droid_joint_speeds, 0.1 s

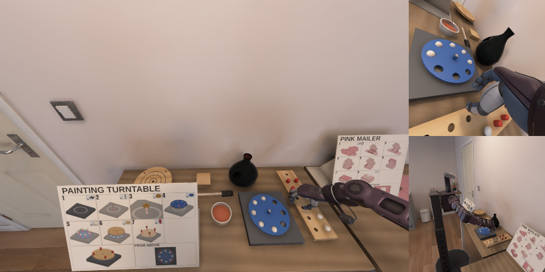R joints 24 84 -52 90 122 -40 -66, 399 -396 77, 0 0 -100, 69 72 0, 33, tips 12 17 104, 20 62 106, 5 62 105, -9 34 53, -19 34 48. Torso joints 730. Base. Camera 136 -7 643, 78 -2 -62, -3 -100 0

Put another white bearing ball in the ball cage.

[-0.34, 0.19, -0.02, -0.55, 0.93, -0.07, -0.88, 0.59, 0.000, 0.000, 0.000, 0.000, 0.000, 0.000, 0.000, 0.000, 0.000, 0.000, 0.000, 0.000, 0.000, 0.000, 0.000, 0.000, 0.000, 0.000, 0.00]
